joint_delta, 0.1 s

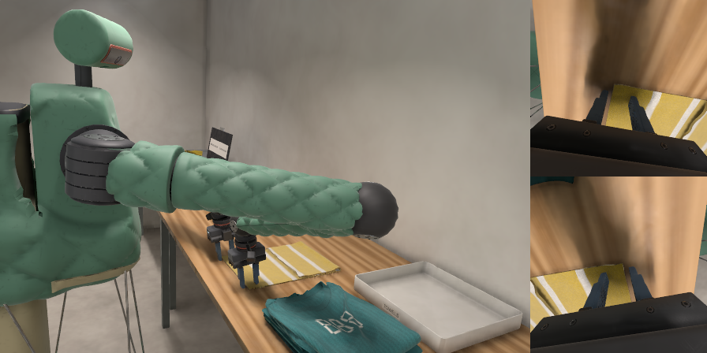R joints 85 30 -116 128 61 -73 15, 515 -15 19, 12 0 -99, -99 -1 -12, 37. L joints 48 56 -76 134 52 -88 -15, 513 200 18, 12 0 -99, 99 0 12, 37. Torso joints 692. Base. Camera 29 -1081 644, 43 87 -23, 90 -43 5

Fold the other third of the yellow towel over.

R498500499498498501499500 L499500499498498502499500 B500500500
